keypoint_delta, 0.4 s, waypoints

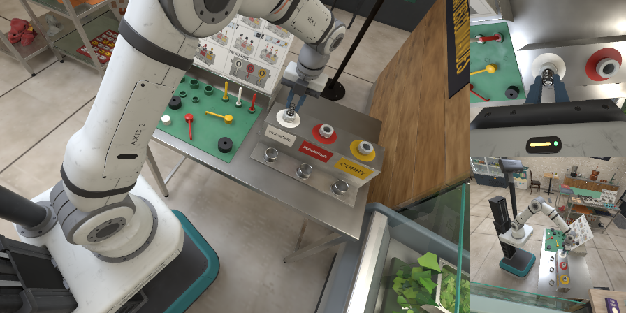R 225 496 498, 0 100 0, 89 0 -45, 20. Base. Camera 687, 7 85 52, 100 -9 0

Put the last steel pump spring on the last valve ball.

R500523500518500491483501509 B500500500
